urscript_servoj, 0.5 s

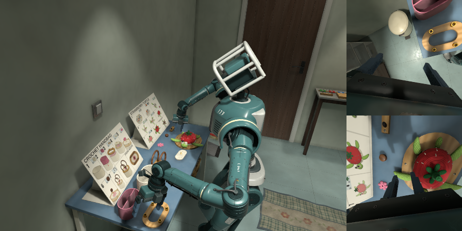R joints 78 86 -106 114 -114 62 118, 360 -436 98, 14 -11 -98, -98 -16 -12, 33. L joints 31 78 -36 115 -116 80 -15, 426 417 189, 28 13 -95, -70 -65 -30, 110. Torso joints 420. Base. Camera 256 1146 1003, 8 -89 -45, -100 -10 2
servoj([1.3648, 1.5011, -1.8450, 1.9971, -1.9872, 1.0893, 2.0525]) # right
rq_move(178) # right
servoj([0.5366, 1.3698, -0.6277, 2.0117, -2.0265, 1.3989, -0.2649]) # left
rq_move(0) # left
set_torso([0.420])
set_base([0.000, 0.000, 0.0000])

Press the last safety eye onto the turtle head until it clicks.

servoj([1.3384, 1.4499, -1.8192, 1.6510, -1.7818, 1.0090, 1.3697]) # right
